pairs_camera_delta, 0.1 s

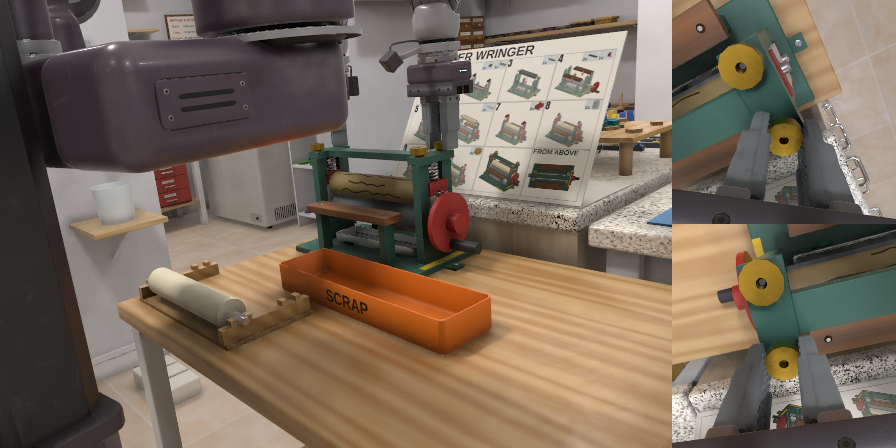R 170 -133 912, 10 96 25, -62 -14 77, 24. L 6 -165 1098, 11 96 25, -6 -25 97, 24. Base. Camera 324, -10 -96 -26

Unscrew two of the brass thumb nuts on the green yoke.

R: position x=+0 y=+0 z=-1 rotation rx=-2.4 ry=-26.0 rz=-7.0 grip=-24 | L: position x=-1 y=+0 z=+0 rotation rx=-3.5 ry=-28.4 rz=-7.0 grip=-24 | base forward=+0 left=+0 turn_left=+0.0
